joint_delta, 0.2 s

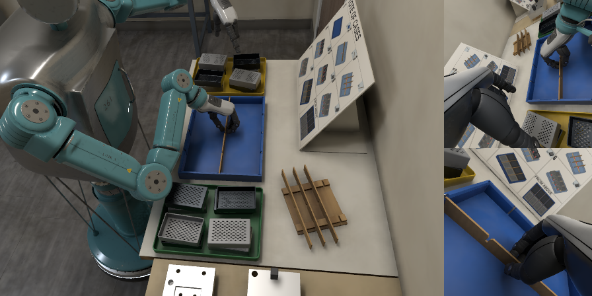R joints 53 5 -68 110 4 -107 68, 456 29 24, 8 -2 -100, 100 1 8, 7, tips 15 34 124, 21 56 126, 4 57 125. L joints 59 57 -23 121 85 -90 0, 450 243 191, 0 0 -100, -64 76 0, 72, tips 15 12 123, 16 -105 124, 6 -44 74. Torso joints 267. Base. Camera 593 -716 826, -13 63 -76, 99 11 -8

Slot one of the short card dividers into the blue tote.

R509494510509507483493508t500496500i500506500m500505500 L500500500500500500500499t500500500i500500500m500500500 B500500500
